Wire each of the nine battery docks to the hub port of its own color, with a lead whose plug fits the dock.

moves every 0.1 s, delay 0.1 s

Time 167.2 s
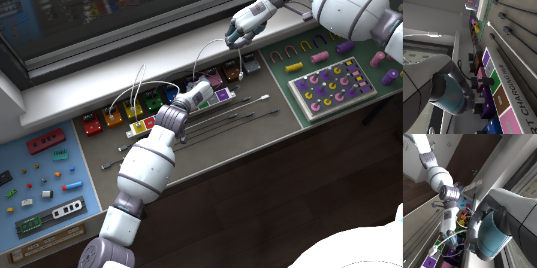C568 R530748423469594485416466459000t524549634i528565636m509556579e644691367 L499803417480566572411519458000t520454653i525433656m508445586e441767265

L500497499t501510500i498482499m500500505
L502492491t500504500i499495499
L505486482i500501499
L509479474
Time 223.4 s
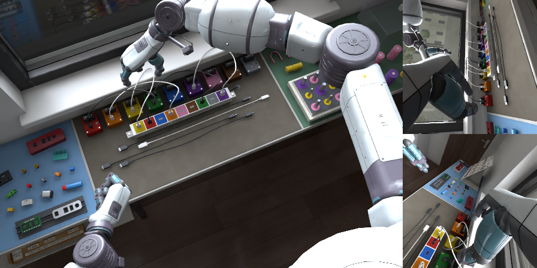C568 R460752400495600499408495461050t522510653i521606655m508554593e588687374 L434775319448566555439516423008t522462654i523422655m508445593e395706173

R506468496
R503482498
R501492500
hold
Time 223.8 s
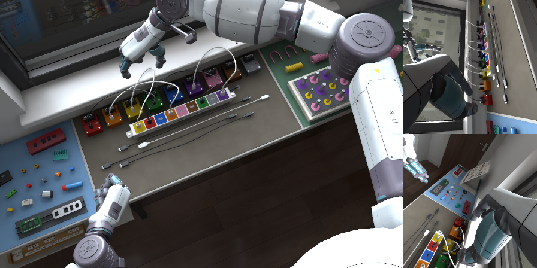C568 R462739399495600499408495461050t522510653i521606655m508554593e592680375 L434775318448566555439516423008t522462654i523422655m508445593e395706173

hold
hold
hold
hold
R501501498
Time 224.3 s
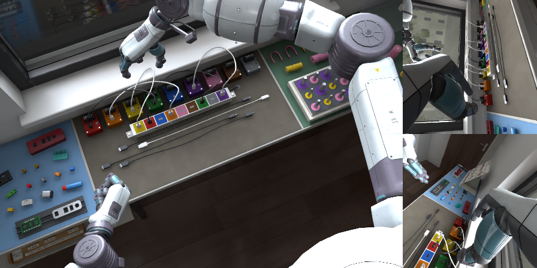C568 R462739399495600498408495461050t522510653i521606655m508554593e592679375 L434775318448566555439516423008t522462654i523422655m508445593e395706173

hold
R501501499 L500500499
hold
hold
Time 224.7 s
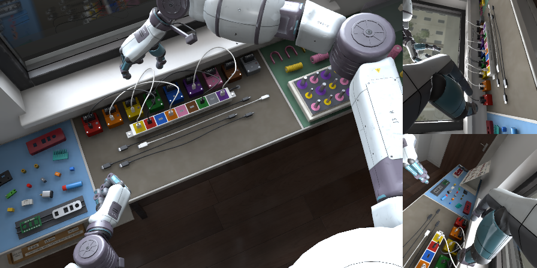C568 R463740398495600498408495461050t522510653i521606655m508554593e593680375 L434775318448566555439516423008t522462654i523422655m508445593e395706173

R501501499500501500500t500501500
R502502493500504500500t500504497i500497498 Lt500503500i500497500
R504504486500508500500t501509490i500493492 Lt500504500i500496500
R507506477499513500500t502512483i501491487e522486501
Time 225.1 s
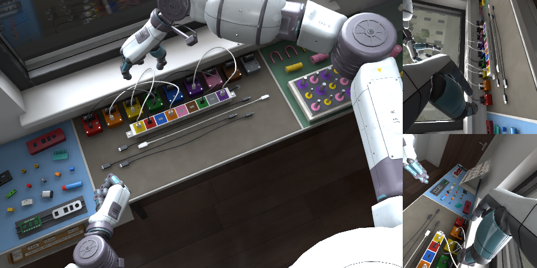C568 R463740397495600498407495463048t522511652i521605654m508554593e594679375 L434775318448566555439516423009t521463654i523422655m508445593e395706173

R510508472499516500500t502509483i503491483e526480500
R510508468499517500500t501507490i503492488e524476499 Li499499500
R510509468499518500500t500507496i502491494e518472498
R510510469499518500500t500510499i501490499e512468497
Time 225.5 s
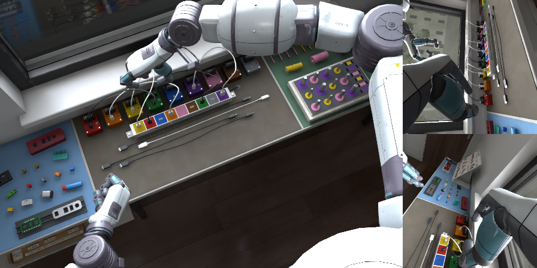C568 R467744386496600499401495485028t524524634i524592636m508554593e604671375 L434775318448566555439516423014t521466654i523418655m508445593e395705173

R509511470498518500500i501489500e506466496
R508514472498518500500i501493500e502478497
R507517475498518499500t501504500i501495500e503501500
R505520480499518499500t500506500i500496500e502516502
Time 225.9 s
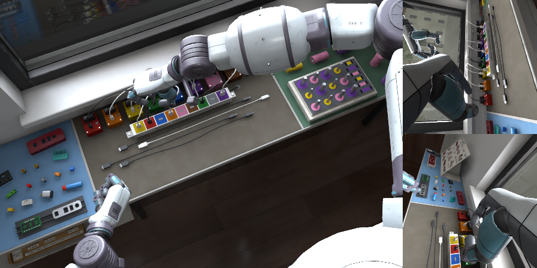C568 R471749374495600498401495512013t524534633i526580635m508554593e607659373 L434775318448566555439516423014t521466653i523418655m508445593e395705173

R504523485499519499500t500497499i500497499e499521503
R502526490499519500500t500500499i501494498m501500497e496525503 L500500501
R500530492499519500500t500499500i500499500m501500500e493530503
R498533495500518500500t500503501m500500501e490533502
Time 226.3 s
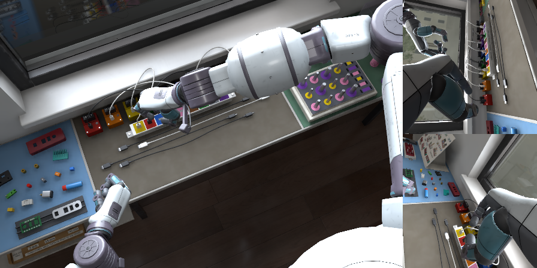C568 R473758367496600498408497538010t524535633i527576635m508554592e607667374 L434775318448566555439516423014t521466653i523418655m508445593e395706173

R497535498500518499500t500504501e487534501
R497537500499518499500t500502499i500498499m499500500e485535500
R497537501499519499500t500505497i501494497m500500496e484534499
R498537500500519500500t500500499i500501500m501500500e483534498
